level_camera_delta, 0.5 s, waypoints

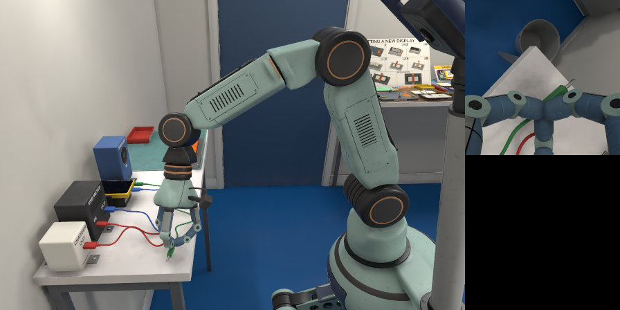R -136 479 488, -8 91 -40, -93 -21 -28, 0, tips 0 -6 133, 8 4 130, -7 5 134. Base. Camera 516, -1 47 88, 100 2 0

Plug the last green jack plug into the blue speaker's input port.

R486479531498518501500t500512491i489494492m517489485 B500500500
